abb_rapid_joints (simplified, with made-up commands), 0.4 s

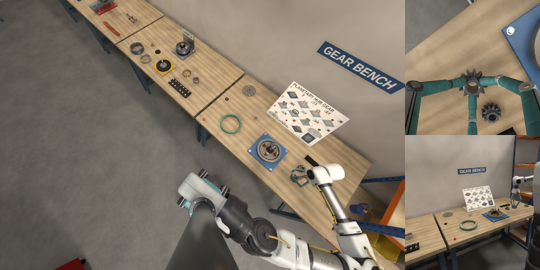R joints 71 75 -88 117 78 -78 26, 465 -405 98, 0 0 -100, 95 30 0, 26, tips 0 -19 199, 17 10 199, -17 10 199. Torso joints 474. Base. Camera 21 21 1123, 29 22 -93, 60 -80 -1
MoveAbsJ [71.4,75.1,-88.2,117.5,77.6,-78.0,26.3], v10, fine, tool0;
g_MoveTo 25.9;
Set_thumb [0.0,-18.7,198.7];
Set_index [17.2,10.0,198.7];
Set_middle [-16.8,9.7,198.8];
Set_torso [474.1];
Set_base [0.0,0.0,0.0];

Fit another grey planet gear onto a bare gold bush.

MoveAbsJ [74.7,61.7,-84.7,117.4,79.4,-86.2,42.3], v300, fine, tool0;
g_MoveTo 11.5;
Set_thumb [0.0,-0.2,192.5];
Set_index [-6.0,-4.1,189.1];
Set_middle [5.5,-3.3,189.2];
Set_base [0.0,0.1,0.0];
